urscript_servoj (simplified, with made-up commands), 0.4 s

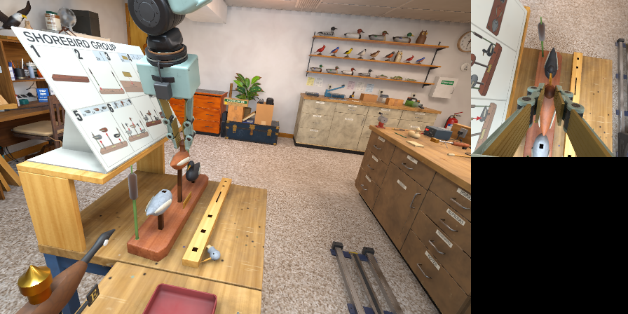R joints 16 60 54 -24 62 84, 1028 -408 1031, 0 -38 -93, -100 -2 0, 21. Torso joints 186. Camera 780 215 1254, 12 -92 -37, -98 -17 9
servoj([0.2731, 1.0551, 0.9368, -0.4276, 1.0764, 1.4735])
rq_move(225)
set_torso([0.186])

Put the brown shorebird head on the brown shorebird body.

servoj([0.2736, 1.0559, 0.9353, -0.4267, 1.0770, 1.4721])
rq_move(204)
